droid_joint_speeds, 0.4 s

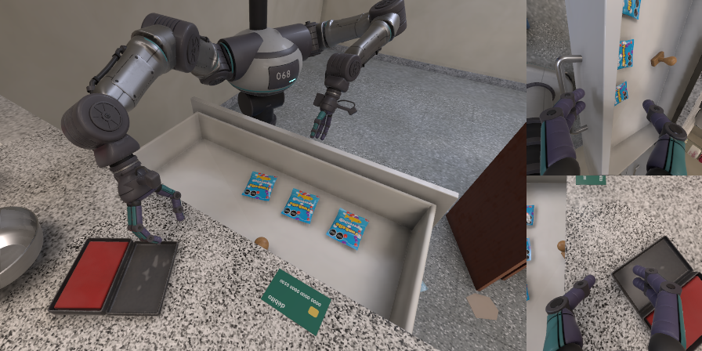R joints 133 32 -38 50 42 -65 5, 413 -465 212, 52 14 -84, 40 -91 10, 39, tips 0 -26 96, 8 25 97, -8 25 97. L joints 118 22 67 113 97 38 22, 316 -45 153, 20 -52 -83, 30 -77 56, 61, tips 0 36 97, 8 -36 97, -8 -36 97. Torso joints 219. Camera 677 -477 545, -57 42 -71, 58 82 1

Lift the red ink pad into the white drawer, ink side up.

[0.12, 0.20, -0.13, 0.11, 0.36, 0.38, 0.01, 0.52, 0.000, 0.000, 0.000, 0.000, 0.000, 0.000, 0.000, 0.003, 0.000, 0.00, 0.00, 0.00, 0.00, -0.01, 0.00, 0.00, 0.27, 0.000, 0.000, 0.000, 0.000, 0.000, 0.000, 0.000, 0.000, 0.000, 0.002]
